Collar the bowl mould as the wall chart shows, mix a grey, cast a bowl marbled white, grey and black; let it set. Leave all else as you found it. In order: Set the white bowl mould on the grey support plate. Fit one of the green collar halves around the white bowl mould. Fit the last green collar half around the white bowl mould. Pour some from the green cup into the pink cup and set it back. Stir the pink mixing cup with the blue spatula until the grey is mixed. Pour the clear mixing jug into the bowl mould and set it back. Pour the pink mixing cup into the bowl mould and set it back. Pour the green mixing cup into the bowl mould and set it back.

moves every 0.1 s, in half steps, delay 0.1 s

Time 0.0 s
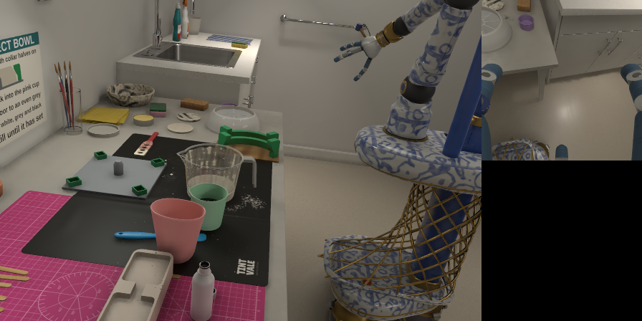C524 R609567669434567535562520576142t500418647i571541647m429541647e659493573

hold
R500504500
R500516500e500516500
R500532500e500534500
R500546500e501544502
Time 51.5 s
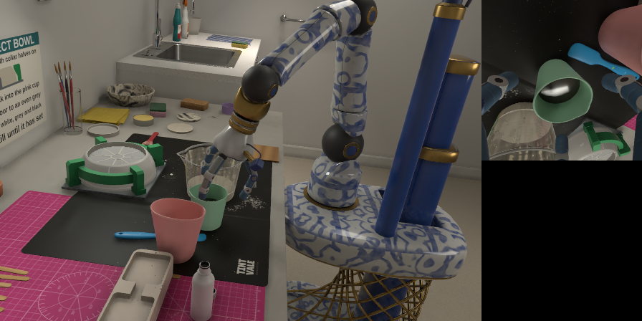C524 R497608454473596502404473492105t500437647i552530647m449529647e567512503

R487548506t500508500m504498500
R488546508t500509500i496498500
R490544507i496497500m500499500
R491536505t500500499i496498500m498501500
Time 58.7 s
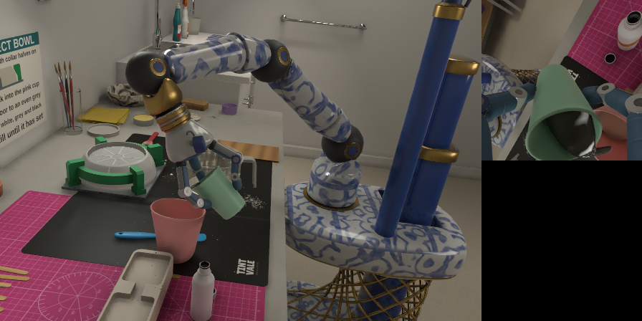C524 R499592419557582490418557505062t500461643i528517641m462524646e519541485

R497494503497500488500
R499494502497500490500
R498494501498500492500
hold
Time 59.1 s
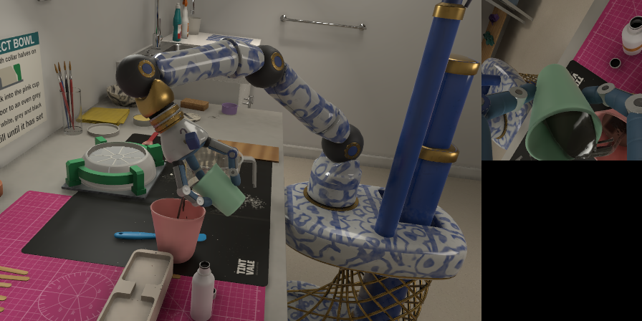C524 R499590419563577488423564503062t500461643i528517641m462524646e516544484

hold
hold
hold
hold
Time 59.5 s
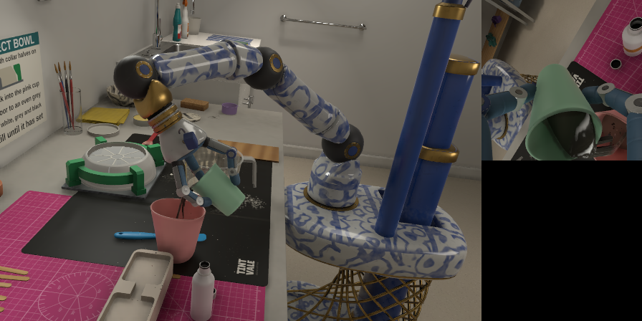C524 R499590418564576488424565503062t500461643i528517641m462524646e516545484

hold
hold
hold
R502500501502500508500
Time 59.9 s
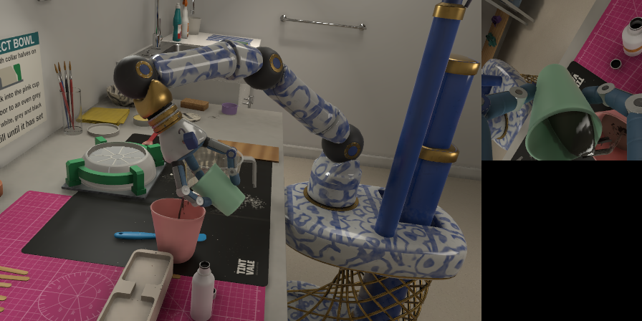C524 R499590418564576488424565503062t500461643i528517641m462524646e516545484

R506504500506500519500
R508506498508500527500
R506504498509500531500
R504504499508500529500
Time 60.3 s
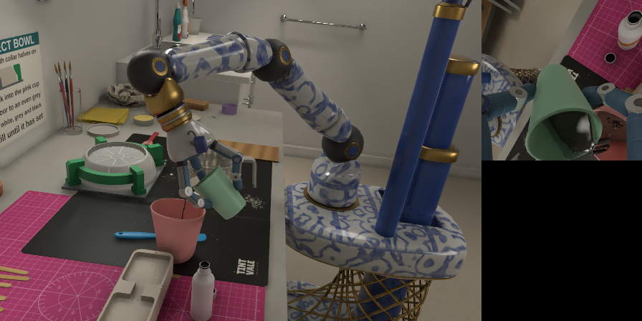C524 R499592418553585491415553505062t500461643i528517641m462524646e520540485

R504504499507500525500
R502502499504500515500
hold
hold
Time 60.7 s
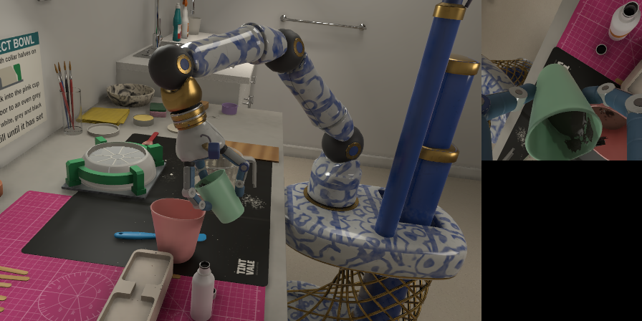C524 R500593418539592495408540507062t500461643i528517641m462524646e526534485

Rt500519492i483490491m525484492
hold
hold
hold
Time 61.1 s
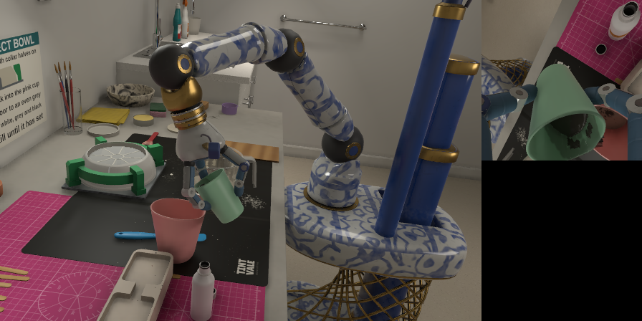C524 R500593418539592495409540507060t500462642i528518640m464523646e526534485

hold
hold
hold
hold
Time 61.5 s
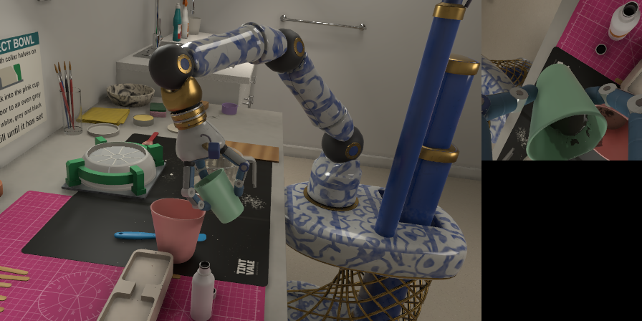C524 R500593418539592495409540507060t500462641i529518640m464522646e526534485

hold
hold
hold
hold
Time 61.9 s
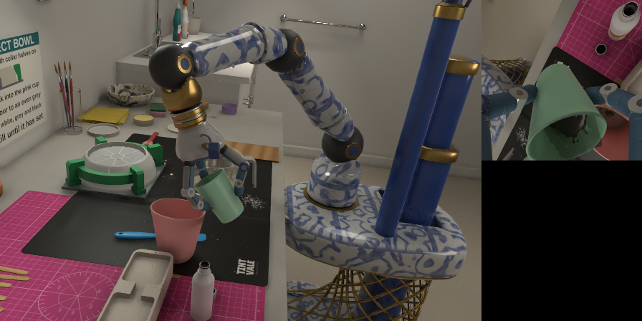C524 R500593418539592495409540507061t500462641i529519640m464522646e526534485

hold
hold
hold
hold
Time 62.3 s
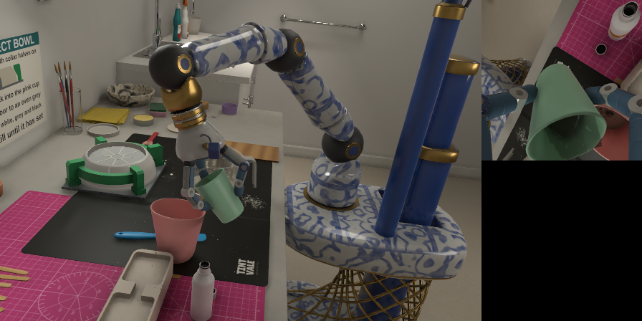C524 R500593418539592495409540507061t500462641i529519640m464522646e526534485

hold
R510504505501500512500
R520508513505502524500
R531508520506502534500
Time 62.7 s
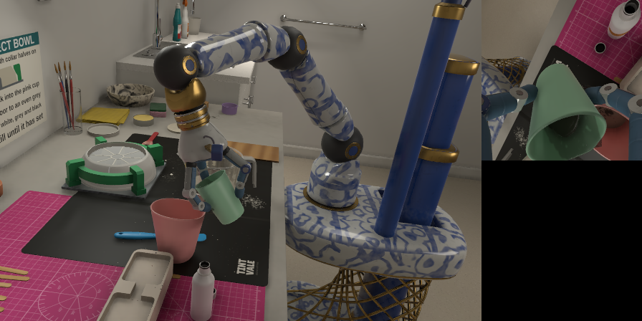C524 R501594419534594495406535508061t500462641i529519640m464522646e528533485

R532512524507502538500
R532516532508500543500
R528520540508498548500
R515522552506496542500
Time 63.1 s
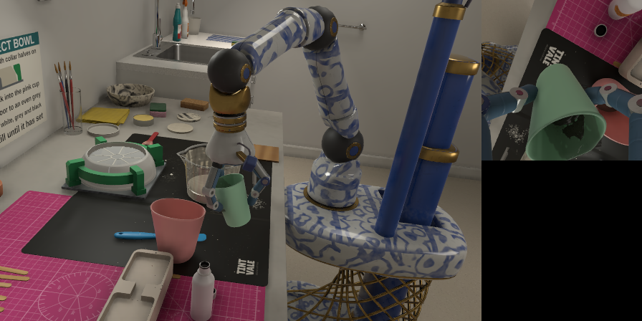C524 R506598425506600500401506510061t500462641i529519640m464522646e543521491

R497526563506492534500
R479526571505490526500
R470524569503488518500
R465522566503488512500
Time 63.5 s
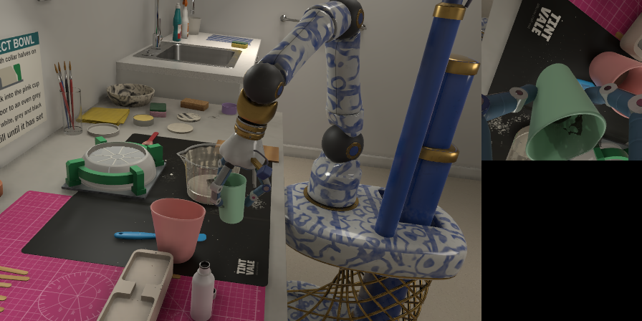C524 R504604438482598503402482504060t500462641i529519640m464521646e558514497

R463522565503488510500
R464524562502488508500
R469528557502488508500
R476532540502492506500
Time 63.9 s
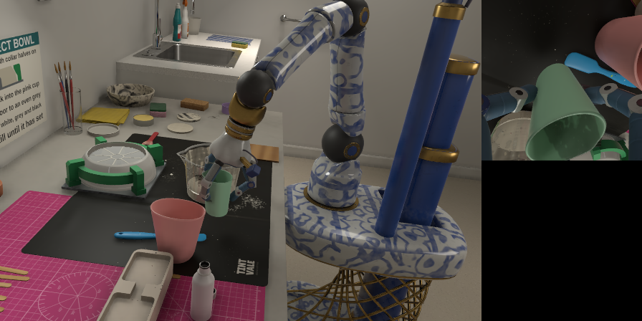C524 R496610451476597502403476494060t500462641i529519640m465521646e562513502

R486536525501496504500
R495536512
R499530504501500502500
R502526499
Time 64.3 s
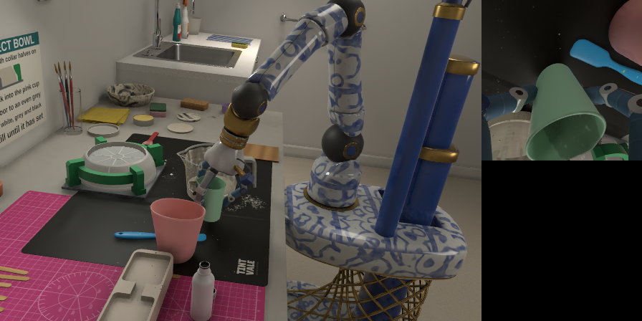C524 R493617456473596502404473492060t500462641i529519640m465521646e560513502

R502520499
R502510499
hold
hold
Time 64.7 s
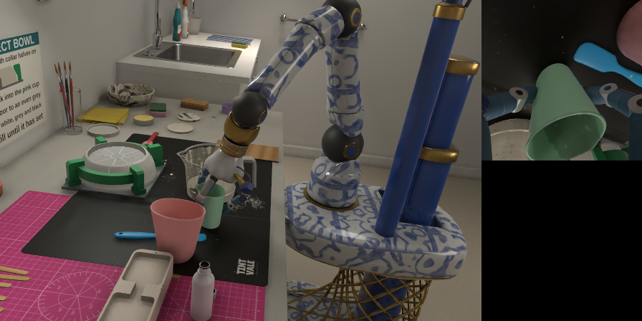C524 R493621456473596502404473492060t500462641i529519640m465521646e558514501

R500498500
R500500500t500515494i485490493m519489494
Rt500506498i494496498m507495499
Rt500500501i500500501m500500501
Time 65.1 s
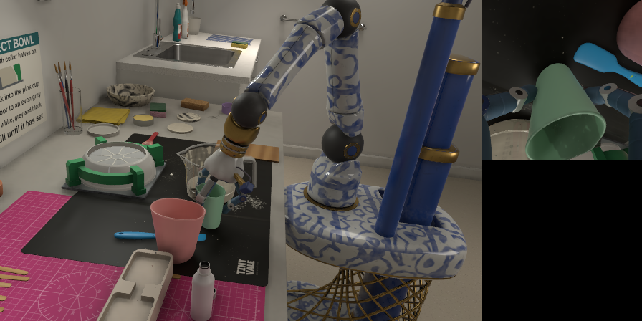C524 R493621456473596502404473491061t500461641i529519640m464521646e558514501

Rt500499502i501501502m499501500
Rt500499503i501501503m499501500
Rt500500503i500501503m499501500
Rt500496503i504502504m496502500
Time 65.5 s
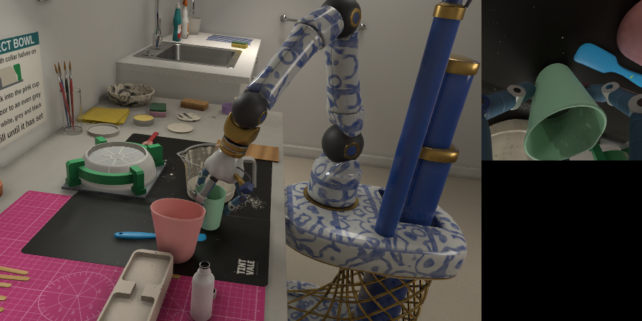C524 R493621456473596502404473492068t500458645i533521643m462523647e558514501

Rt500489502i512506504m489506500
Rt500483501i520509502m484508499
Rm488506500
Ri508504499m495502500
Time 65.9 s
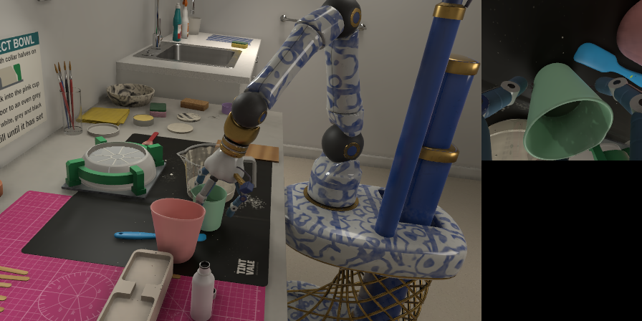C524 R493621456473596502404473492097t500444647i548528648m450529647e558514501

hold
Rm501499500
hold
hold
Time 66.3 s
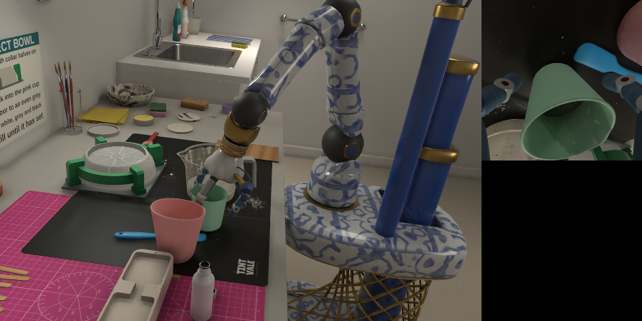C524 R493621456473596502404473492105t500440647i552530647m447530647e558514501

hold
hold
hold
R504486501
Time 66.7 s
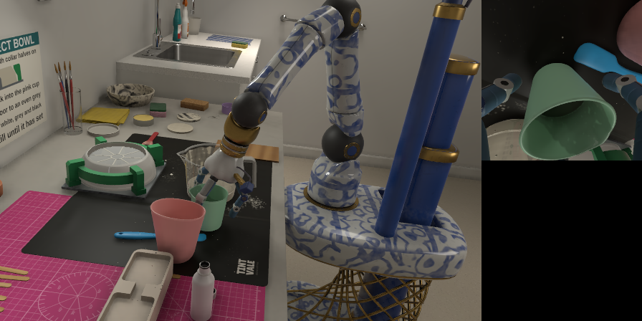C524 R493621456473596502404473492105t500440647i552530647m448530647e558514501

R506474500
R508468500
R510464499
R515448500
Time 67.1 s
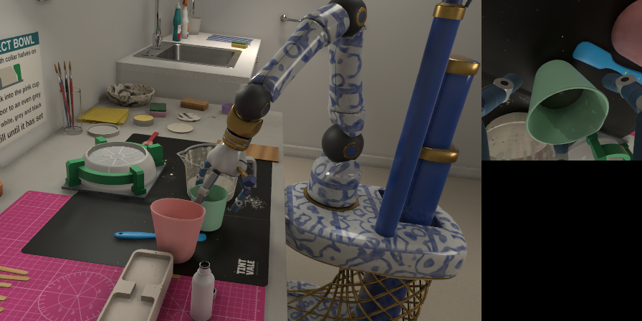C524 R495616456473596502404473491105t500440647i552530647m448530647e561513502

R516432497500502500500t500502500i498499500m502499500
R506424492499514498500t500508500i493496500m507496500
R492428488496528495500t500511500i490494500m510495500
R467452480493546492500t500509500i490494500m510495500
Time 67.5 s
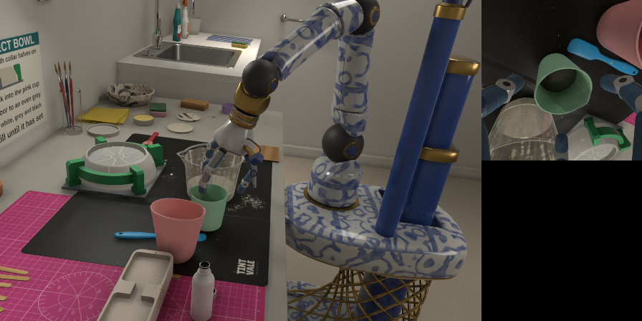C524 R497602455473596503404473498095t500445647i548528647m452528647e569512504

R445480476491560492500t500506500i490494498m510494498
R432498474491564490500i490494493m510494493
R435498475490564493500t500505498i490494489m510494489
R435498477490566493500t500509493i490494489m510494489
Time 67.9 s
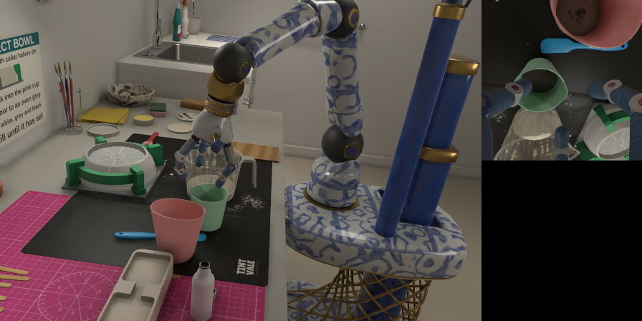C524 R486598450482598507410481539069t500453647i535520642m465520642e557514500

R435498475490566493500t500512489i496498494m504498494
R435498475490564493500t500512489i499499499m501499499
R435498475490566493500t500508497i496498497m505497497e428544473
R433502476491566492500t500496503i499499498m501499498
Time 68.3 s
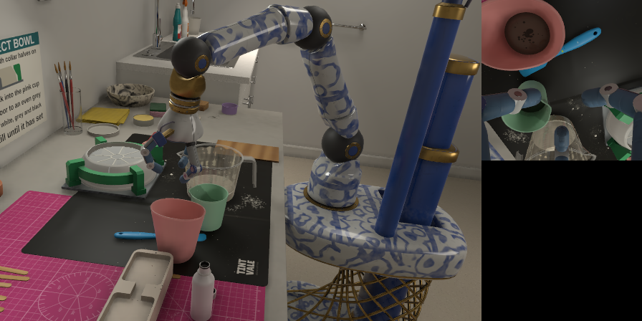C524 R473597445491599506438490578049t500468635i528516635m472516635e541521494

R433510476490564493500t500498500
R439534476490554495500t500501495m499501500
R444562479493544496500t500505497i496498499m504498499
R455584482495528497500t500507498i490495495m510495495
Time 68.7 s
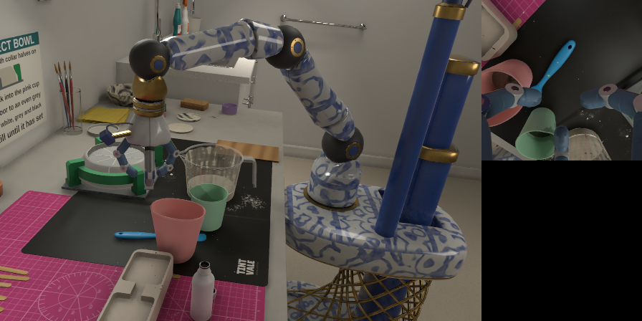C524 R460601439499600501476498597047t500468634i527515632m473515632e527533488

R469592488498514499500t500501499i500501500m499501500
R481586493
R486576494
R490560495499500502500i503501501
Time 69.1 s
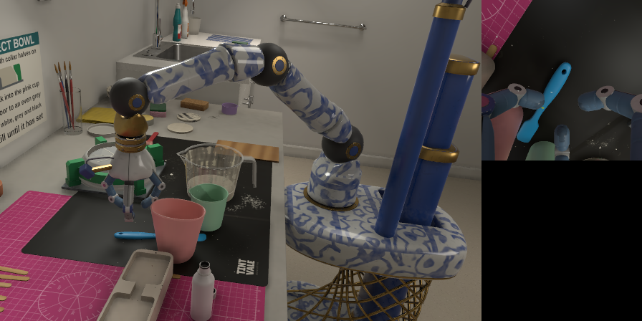C524 R453620437501600500486500599043t500470633i525515632m475515632e518542483

R493544498
R496522499
R498508501
hold
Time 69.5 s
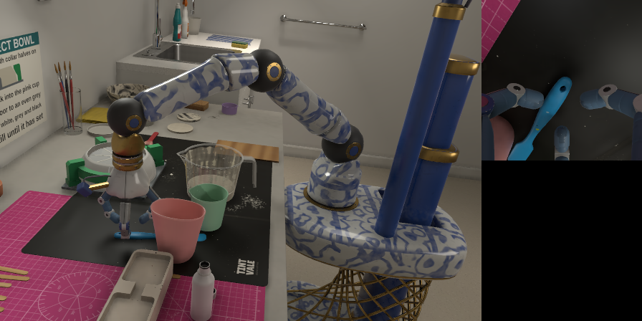C524 R452628436500600500486500599046t500469633i527515632m473516632e516546482

hold
R500500500
R500504500
R499508498500498500500
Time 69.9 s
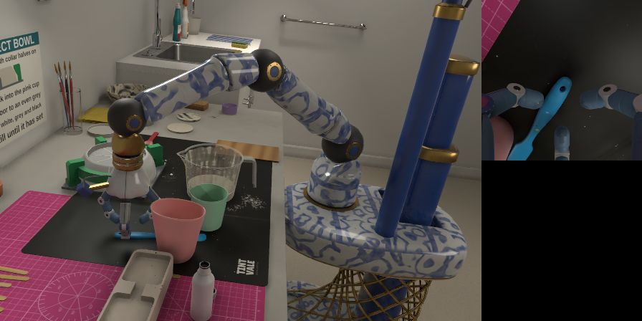C524 R452628436500600500486500599046t500469633i527515632m473516632e516546482

R499510498
R499510498
R499512498
R499510498
